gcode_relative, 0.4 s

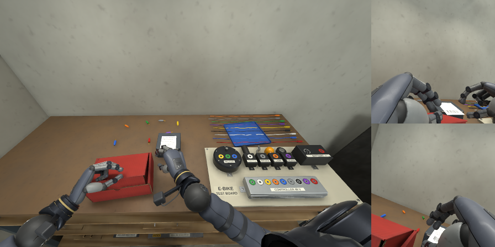R 481 -63 956, 66 34 -67, 74 -17 64, 26, tips 15 26 124, 23 67 125, 6 67 125, -10 40 66, -21 39 59. L 462 84 979, 14 -91 -40, -79 15 -59, 6, tips 16 -36 124, 24 -58 126, 6 -57 125, -10 -41 66, -21 -39 60. Base. Head -22 40. Camera 129 -32 1428, 71 -29 -64, -38 -93 0

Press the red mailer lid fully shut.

T1 G91 G1 X-1.7 Y-9.1 Z9.2 A-11.3 B-1.9 C-11.6 S26.3
T2 G91 G1 X6.8 Y19.4 Z-21.7 A2.3 B12.1 C0.1 S6.4
